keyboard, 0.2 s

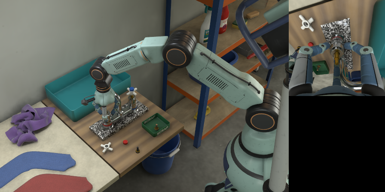R -169 1130 1108, 1 100 -1, -1 1 100, 43, tips 0 -30 147, 26 15 146, -26 15 146. Base. Camera 1226, 0 68 74, 100 0 0

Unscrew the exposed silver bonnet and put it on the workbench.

> e25
